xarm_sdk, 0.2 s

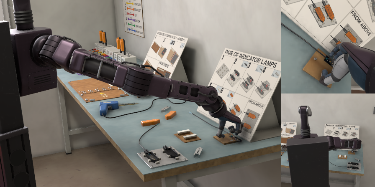R 518 -539 9, 0 0 -100, 92 -39 0, 28, tips 13 11 90, 13 67 91, 5 37 62, -8 34 55, -18 33 50. Base. Camera -716 -1482 615, 63 73 -26, 74 -67 -7
arm.set_servo_cartesian([518.2, -539.4, 9.2, -179.8, 0.0, 67.1])
arm.set_gripper_position(296)
arm.move_thumb(12.6, 11.2, 90.4)
arm.move_index(13.2, 66.9, 91.2)
arm.move_middle(5.3, 36.8, 62.2)
arm.move_ring(-8.2, 34.1, 55.2)
arm.move_little(-17.8, 32.9, 49.8)
base.move(0.0, 0.0, 0.0)

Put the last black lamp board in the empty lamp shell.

arm.set_servo_cartesian([518.6, -539.5, 6.8, -179.9, 0.0, 67.2])
arm.set_gripper_position(297)
arm.move_thumb(12.1, 10.9, 90.2)
arm.move_index(13.2, 67.1, 91.2)
arm.move_middle(5.3, 36.2, 61.6)
arm.move_ring(-8.3, 34.1, 54.4)
arm.move_little(-17.9, 33.2, 49.1)
base.move(0.1, 0.0, 0.0)
